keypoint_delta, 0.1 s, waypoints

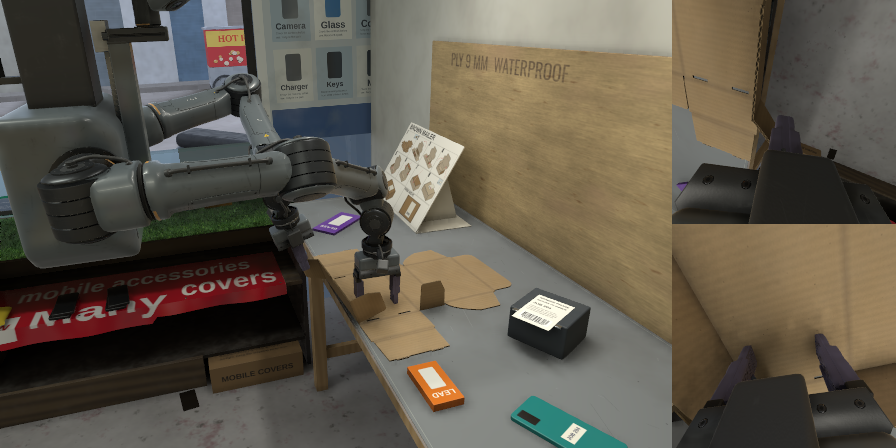R 77 622 1056, 0 100 0, 97 0 25, 75. L -100 582 1174, 26 96 9, -90 28 -32, 0. Base. Camera 637, -1 37 93, 100 3 0

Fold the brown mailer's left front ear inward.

R499512500498500498506499501 L500526500496501499504499502 B500500500
